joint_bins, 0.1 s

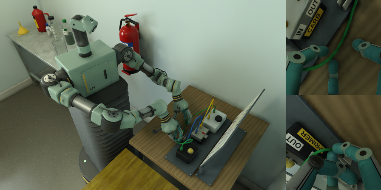R joints 80 -15 -106 73 -152 81 137, 530 211 836, 50 14 -85, -47 87 -13, 13, tips 0 28 103, 8 2 145, -7 1 144. L joints 6 40 -1 125 70 -105 128, 471 343 835, 57 -8 -82, -29 -95 -11, 38, tips 0 45 147, 16 -9 147, -16 -9 147. Torso joints 358. Base. Camera 1003 -361 1890, -58 43 -69, 63 78 -4

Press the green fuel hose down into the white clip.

128 128 128 128 128 128 128 0 128 128 128 128 128 128 128 128 128 128 128 128 128 128 128 128 71 128 128 128 128 128 128 128 128 128 128 128 128 128
